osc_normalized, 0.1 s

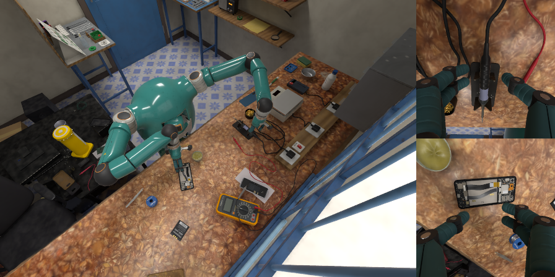R 349 -130 107, 19 -9 -98, 87 -44 22, 50, tips 0 -34 145, 12 33 147, -12 33 147. L 437 340 78, -6 0 -100, 3 -100 0, 50, tips 0 34 145, 12 -33 147, -12 -33 147. Base. Camera 803 -259 1054, -43 31 -85, 62 78 -4

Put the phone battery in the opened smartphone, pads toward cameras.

[0.000, 0.000, 0.000, 0.000, 0.000, 0.000, -0.40, 0.000, -0.082, 0.004, 0.000, 0.087, 0.004, 0.000, 0.087, 0.004, 0.000, 0.000, 0.000, 0.000, 0.000, 0.000, 0.21, 0.000, 0.000, 0.000, 0.000, 0.000, 0.000, 0.000, 0.000, 0.000, 0.000, 0.000, 0.000]
